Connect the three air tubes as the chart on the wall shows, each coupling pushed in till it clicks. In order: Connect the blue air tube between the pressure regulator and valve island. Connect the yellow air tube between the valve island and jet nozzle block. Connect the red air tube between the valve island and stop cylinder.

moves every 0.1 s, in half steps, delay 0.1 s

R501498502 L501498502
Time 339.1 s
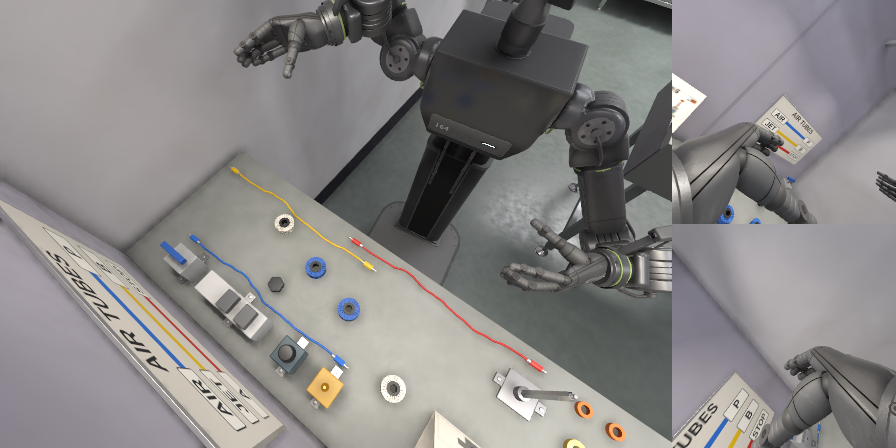C563 R469583364448524418416504555080t513490603i518589604m503590605r489590602l476588586e501563459 L573614297421499561561505579081t513510603i518411604m503411605r489410602l476412586e659674322

Lm500501500
Li498500500m500516499r500509501l500502501
Li497500500m500537488r500536496l502520506
R501500504 Li496500500m501546468r502553473l505545497
Li497500500m502534464r502543457l506551473
Lm501515474r502519463l503531461
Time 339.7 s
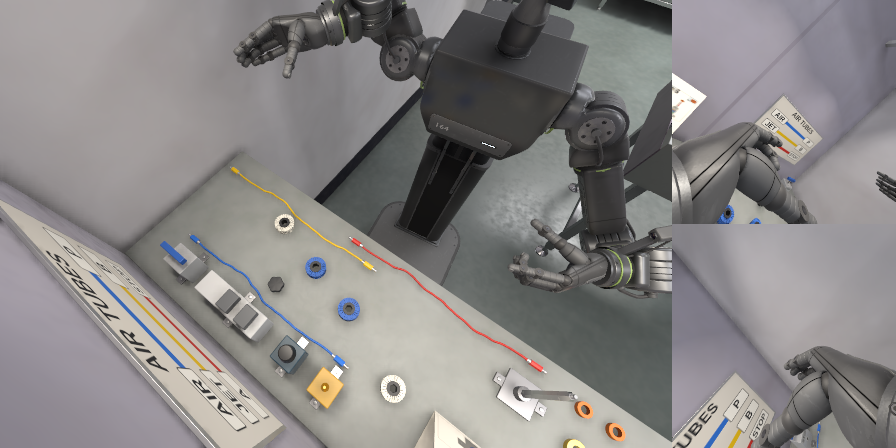C563 R469582364448524418416504555080t513490603i518589604m503590605r489590602l476588586e501563459 L573614297421499561561505579064t513510603i514411604m504456583r490458586l480448589e659674322

Ll501509472
Lm500501494l500500487
Lr500499496l501500495
Rm500499500
Ri498500500m500484499r500491501l500498501
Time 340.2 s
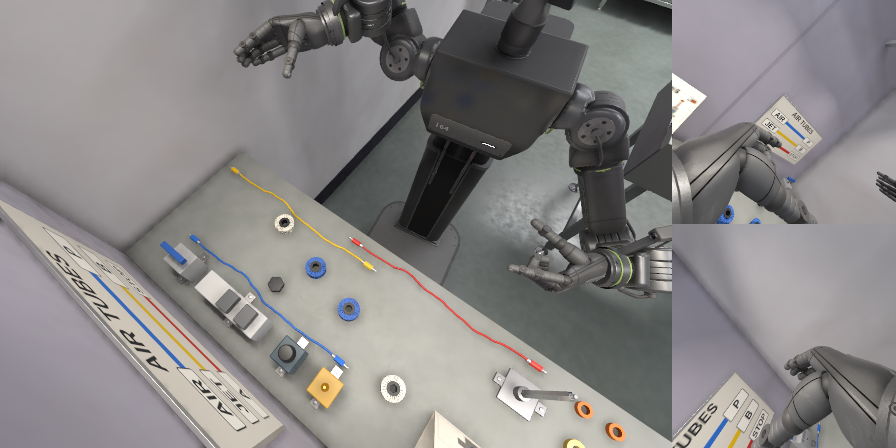C563 R469583364448524418416504555080t513490603i518589604m503590605r489590602l476588586e501563459 L573614297421499561561505579061t513511603i513411604m505464563r491466557l482468551e659674322

Ri496500500m500463488r500464495l502480506
Ri496500500m501454468r502447472l505455497
Ri497500500m502466463r502458456l506449473
Rl503469461
Rl501491472
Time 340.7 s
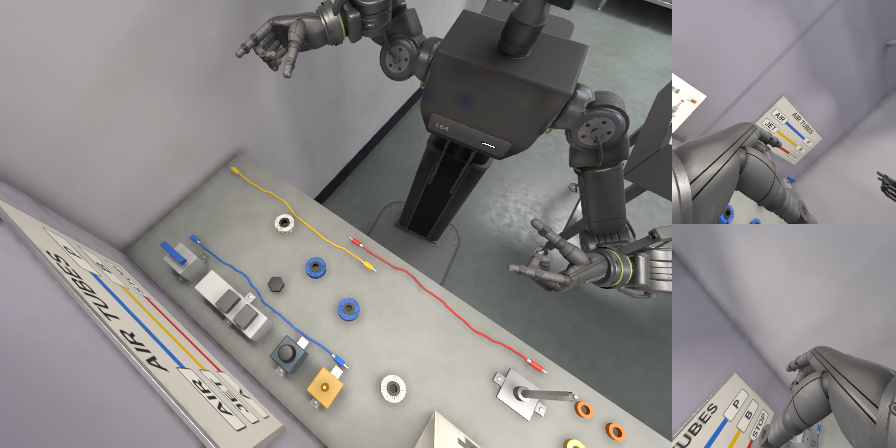C563 R469583364447524418416504555061t513490603i513589604m505538571r491534568l482534572e501563459 L573614297421499561561505579061t513511603i513411604m505464563r491466556l482468550e659674322

Rm500499495l500500487
Rm500500496r500501496l501500495
R501494502 L501496504
R501484502e499484498 L501486504e500486500
R501468502r500500499e499468498 L501470502e500470500
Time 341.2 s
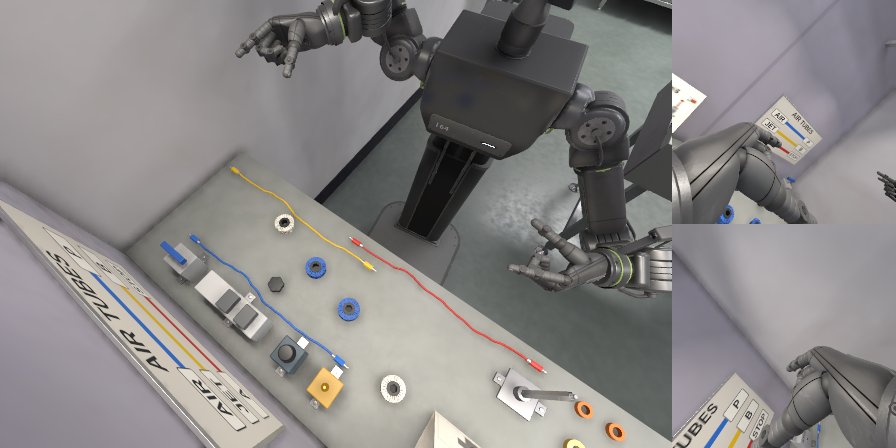C563 R469582364447524418416504555061t513489603i513589604m505537563r491534556l482532551e501563459 L573614297421499561561505579061t513511603i513411604m505464563r491466556l482468550e659674322

R503452503e500452500 L501452502e499452498
R503438503e503446500 L501438502e499442496
R503436503e503444500 L503434503e499440493
R501438502e502444499 L503436503e499442496
R501442502e500446500 L501442502e499444498
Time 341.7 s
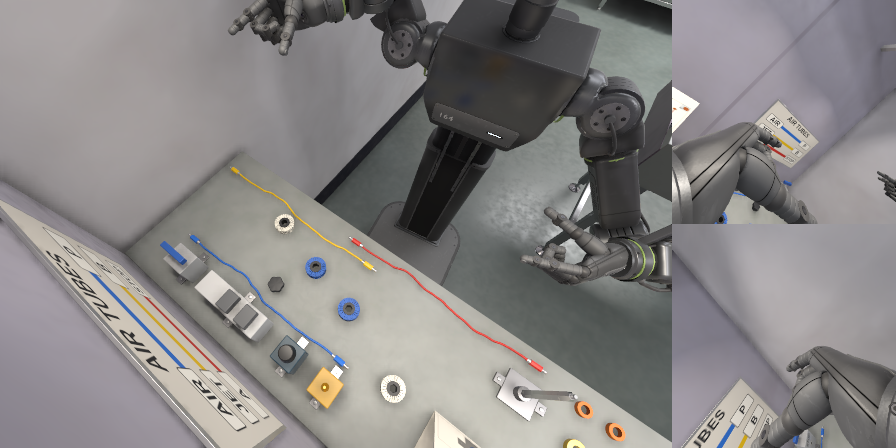C563 R469572364447524418417504555061t513489603i513589604m505537563r491534556l482532550e502555459 L573604297421499561561505579061t513511603i513411604m505464563r491466556l482468550e659665321

R501444502e500446500 L500444503e500446500
R500446503e500446500 L500446503e500446500
R501444504e500446500 L500444503e500446500
R501444504e500444500 L501444502e500444500
R503444503e499444498 L501444502e500444500
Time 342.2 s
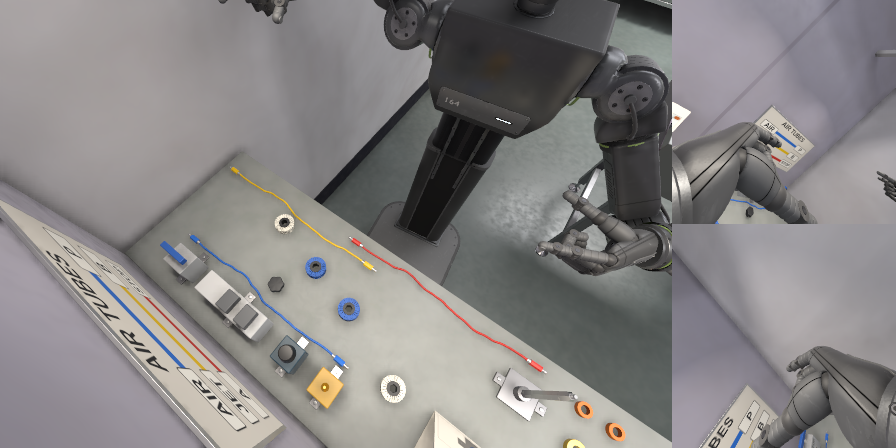C563 R469560364447524418416504555061t513489603i513589604m505537563r491534556l482532550e502544459 L573592297421499561561505579061t513511603i513411604m505464563r491466556l482468550e659653321

R501446502e499444498 L503446503e501446502
R501450502e497446497 L503450503e501450504
R501460502e496448498 L503460503e500456510
Re496464498
hold
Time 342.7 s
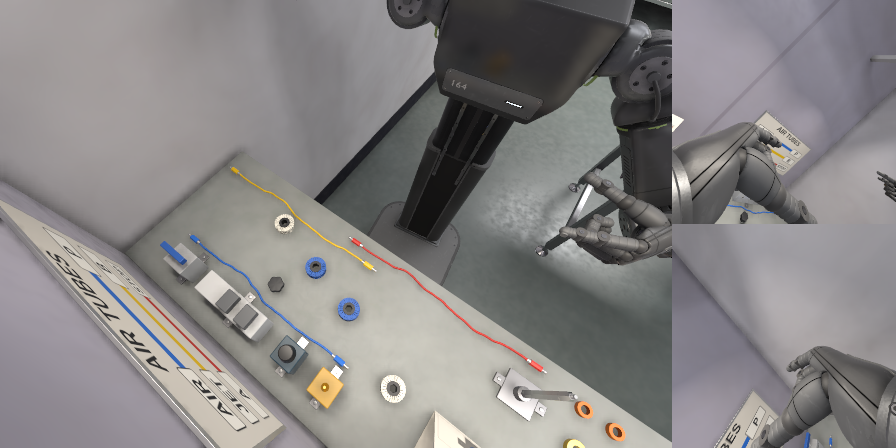C563 R469550364448524418416504555061t513489603i513589604m505537563r491534556l482532550e502533459 L573582297421499561561505579061t513511603i513411604m505464563r491466556l482468550e659643322

R501496504 L500496503
hold
hold
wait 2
R501500502499500498500
R497510497497498490500
